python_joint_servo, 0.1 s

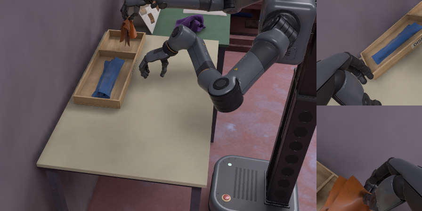R joints 33 38 -24 82 25 -48 27, 753 -282 179, 31 2 -95, 95 6 31, 0, tips 17 41 121, 24 57 124, 6 59 124, -13 53 121. L joints 38 66 -57 132 28 -77 77, 520 148 183, 3 1 -100, -100 -1 -3, 45, tips 17 -16 124, 26 -78 125, 6 -78 125, -15 -78 121. Torso joints 745. Base. Camera 227 1426 1120, 16 -75 -65, -98 -21 0
right.servo_j([0.584, 0.657, -0.420, 1.433, 0.434, -0.841, 0.472])
right.gripper.move(0.000)
right.move_thumb(0.017, 0.041, 0.121)
right.move_index(0.024, 0.057, 0.124)
right.move_middle(0.006, 0.059, 0.124)
right.move_ring(-0.013, 0.053, 0.121)
left.servo_j([0.668, 1.153, -0.992, 2.313, 0.488, -1.337, 1.336])
left.gripper.move(0.045)
left.move_thumb(0.017, -0.016, 0.124)
left.move_index(0.026, -0.078, 0.125)
left.move_middle(0.006, -0.078, 0.125)
left.move_ring(-0.015, -0.078, 0.121)
torso.move(0.745)
base.move(0.000, 0.000, 0.000)

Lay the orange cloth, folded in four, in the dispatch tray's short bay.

right.servo_j([0.706, 0.584, -0.453, 1.201, 0.422, -0.726, 0.442])
right.move_thumb(0.018, 0.049, 0.118)
right.move_index(0.024, 0.051, 0.122)
right.move_middle(0.006, 0.055, 0.122)
right.move_ring(-0.013, 0.054, 0.120)
left.servo_j([0.668, 1.154, -0.991, 2.313, 0.488, -1.336, 1.336])
left.move_middle(0.006, -0.077, 0.125)
